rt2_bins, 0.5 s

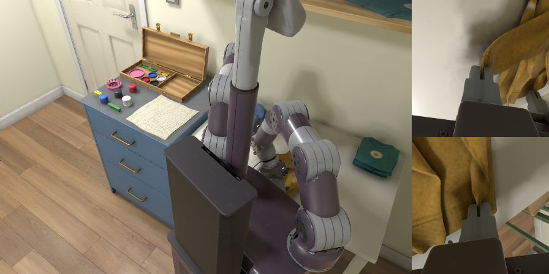R 277 64 789, 9 -53 -85, 15 -83 53, 2. L 349 270 815, 9 -50 -86, 15 -85 50, 3. Base. Camera -410 -323 1751, 46 57 -68, 78 -63 0

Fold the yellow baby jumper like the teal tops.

0 129 128 127 128 128 128 208 128 128 128 128 128 128 252 128 128 128
